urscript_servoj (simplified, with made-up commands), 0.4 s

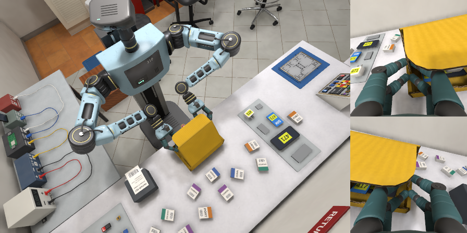R joints 103 39 -123 137 -163 83 12, 483 -108 112, 88 3 -48, 13 -98 17, 1, tips 18 -7 131, 19 10 132, -19 6 132, -19 -7 131. L joints 94 37 -115 136 -164 91 10, 478 98 111, 88 2 -48, -7 -98 -17, 2, tips 19 9 130, 19 -9 131, -19 -5 131, -19 8 131. Torso joints 674. Base. Camera 741 -168 962, -42 17 -89, 59 79 -13
right: servoj([1.7935, 0.6886, -2.1443, 2.3936, -2.8506, 1.4491, 0.2093])
right: rq_move(253)
right: set_thumb([0.018, -0.007, 0.131])
right: set_index([0.019, 0.010, 0.132])
right: set_middle([-0.019, 0.006, 0.132])
right: set_ring([-0.019, -0.007, 0.131])
left: servoj([1.6476, 0.6470, -2.0118, 2.3661, -2.8585, 1.5868, 0.1770])
left: rq_move(251)
left: set_thumb([0.019, 0.009, 0.130])
left: set_index([0.019, -0.009, 0.131])
left: set_middle([-0.019, -0.005, 0.131])
left: set_ring([-0.019, 0.008, 0.131])
set_torso([0.674])
set_base([0.000, 0.000, 0.0000])

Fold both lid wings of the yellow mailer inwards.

right: servoj([1.7928, 0.6872, -2.1440, 2.3922, -2.8498, 1.4488, 0.2086])
right: rq_move(255)
right: set_thumb([0.018, -0.006, 0.131])
right: set_index([0.020, 0.006, 0.130])
right: set_middle([-0.019, 0.001, 0.130])
right: set_ring([-0.019, -0.002, 0.130])
left: servoj([1.6471, 0.6458, -2.0108, 2.3650, -2.8557, 1.5874, 0.1745])
left: rq_move(146)
left: set_thumb([0.019, 0.032, 0.131])
left: set_index([0.019, -0.032, 0.131])
left: set_middle([-0.019, -0.032, 0.131])
left: set_ring([-0.019, 0.033, 0.131])
set_base([0.000, 0.000, -0.0001])
